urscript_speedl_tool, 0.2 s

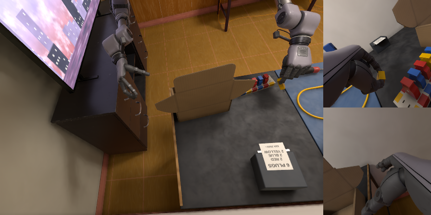R -197 516 454, 77 53 -36, -41 -3 -91, 96, tips 15 -12 123, 26 105 124, 5 106 125, -16 106 122, -40 102 103. L 384 619 460, -20 93 -29, 20 33 92, 6, tips 15 -31 124, 22 -60 125, 5 -45 63, -12 -43 56, -28 -40 51. Base. Camera 700, -17 83 53, 98 20 0

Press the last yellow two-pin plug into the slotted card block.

speedl(in_tool([0.000, 0.000, 0.000, 0.00, 0.00, 0.00]), a=5) # right
rq_move(0) # right
set_thumb([0.000, 0.000, 0.000]) # right
set_index([0.000, 0.000, 0.000]) # right
set_middle([0.000, 0.000, 0.000]) # right
set_ring([0.000, 0.000, 0.000]) # right
set_little([0.000, 0.000, 0.000]) # right
speedl(in_tool([0.027, 0.070, -0.043, -0.19, 0.62, -0.95]), a=5) # left
rq_move(255) # left
set_thumb([0.004, -0.006, -0.006]) # left
set_index([0.005, 0.005, -0.005]) # left
set_middle([0.000, 0.000, 0.000]) # left
set_ring([0.000, 0.000, 0.000]) # left
set_little([0.000, 0.000, 0.000]) # left
set_base([0.000, 0.000, 0.00])
